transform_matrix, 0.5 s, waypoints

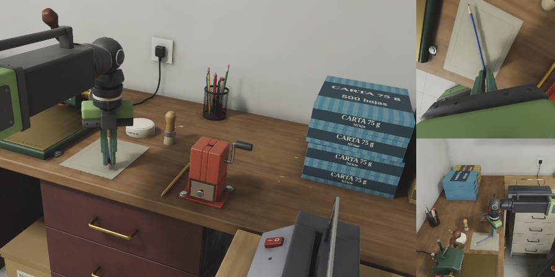R 524 513 30, 0 4 -100, 99 -16 0, 6. Camera 349 -336 496, 42 81 -42, 90 -42 8
matrix: 0.160 0.987 0.004 0.524 0.986 -0.160 0.040 0.513 0.040 -0.002 -0.999 0.030; gripper: 0.006

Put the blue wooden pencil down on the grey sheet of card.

matrix: 0.160 0.987 0.004 0.524 0.986 -0.160 0.040 0.513 0.040 -0.002 -0.999 0.017; gripper: 0.000
